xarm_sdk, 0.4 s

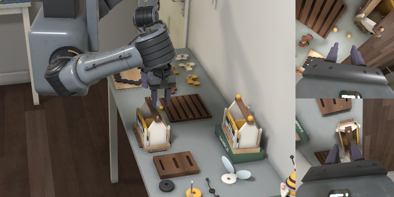R 351 -68 182, 0 0 -100, -97 -26 0, 38. L 308 134 146, 0 0 -100, -71 -71 0, 40. Base. Camera 309 -1598 1165, 0 85 -53, 100 2 2
right.set_servo_cartesian([350.6, -68.0, 181.8, -179.9, 0.2, -75.0])
right.set_gripper_position(347)
left.set_servo_cartesian([307.6, 134.2, 146.0, -179.8, 0.0, -45.1])
left.set_gripper_position(363)
base.move(0.0, 0.0, 0.0)

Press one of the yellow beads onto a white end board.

right.set_servo_cartesian([430.3, -148.3, 177.7, -180.0, 0.2, -75.1])
left.set_servo_cartesian([297.5, 118.2, 101.4, -179.9, -0.1, -45.1])
